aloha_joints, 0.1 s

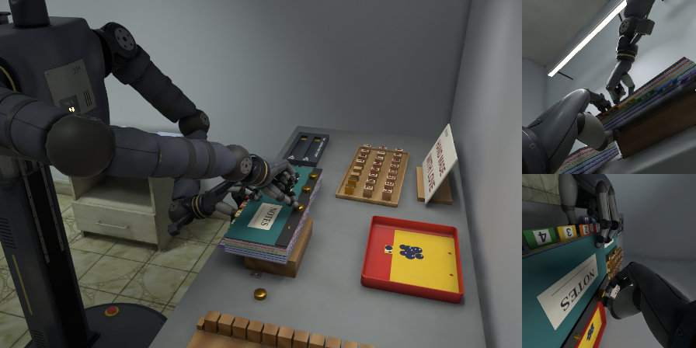R joints 88 17 -113 83 84 -11 -51, 612 88 894, 67 21 -71, -31 95 0, 0, tips 15 38 122, 16 60 123, 7 45 63, -10 43 56, -22 42 51. L joints 29 33 -90 93 -87 -90 119, 501 117 848, 98 3 -19, -19 -1 -98, 34, tips 15 -23 124, 23 -72 125, 6 -72 124, -11 -43 56, -22 -42 51. Torso joints 686. Base. Camera 854 -807 1433, -30 84 -45, 94 33 -2
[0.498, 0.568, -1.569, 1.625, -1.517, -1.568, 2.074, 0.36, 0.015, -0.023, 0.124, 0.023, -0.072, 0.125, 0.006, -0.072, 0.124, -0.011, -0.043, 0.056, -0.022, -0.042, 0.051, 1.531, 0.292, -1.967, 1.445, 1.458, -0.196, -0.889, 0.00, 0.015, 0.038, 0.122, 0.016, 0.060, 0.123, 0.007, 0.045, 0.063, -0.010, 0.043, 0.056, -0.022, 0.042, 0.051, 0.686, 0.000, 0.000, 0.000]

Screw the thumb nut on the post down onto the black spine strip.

[0.499, 0.570, -1.567, 1.627, -1.509, -1.561, 2.073, 0.20, 0.022, -0.073, 0.097, 0.020, -0.047, 0.116, 0.006, -0.050, 0.116, -0.011, -0.043, 0.056, -0.021, -0.041, 0.051, 1.528, 0.291, -1.966, 1.434, 1.493, -0.190, -0.928, 0.00, 0.015, 0.032, 0.123, 0.016, 0.063, 0.124, 0.006, 0.044, 0.070, -0.010, 0.041, 0.062, -0.021, 0.040, 0.055, 0.686, 0.000, 0.000, 0.000]
